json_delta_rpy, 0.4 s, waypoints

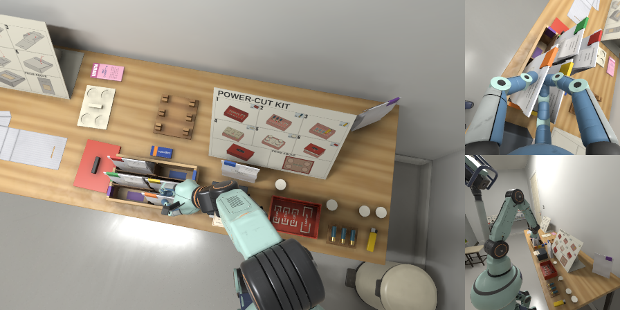R 387 325 194, 15 71 -69, 98 -18 2, 5, tips 0 -16 147, 7 5 145, -4 5 146. Base. Camera 272 140 1222, 21 -1 -98, -6 -100 0

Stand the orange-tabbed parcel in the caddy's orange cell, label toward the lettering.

{"arm": {"position": {"x": -0.4, "y": 0.2, "z": -11.0}, "rotation": {"roll": -0.1, "pitch": 0.0, "yaw": -0.1}, "grip": 0.00, "thumb": {"thumb_x": 0.0, "thumb_y": 6.5, "thumb_z": -3.0}, "index": {"index_x": -5.5, "index_y": -3.5, "index_z": -3.5}, "middle": {"middle_x": 5.6, "middle_y": -5.5, "middle_z": -4.1}}, "base": {"forward": 0.0, "left": 0.1, "turn_left": 0.0}}
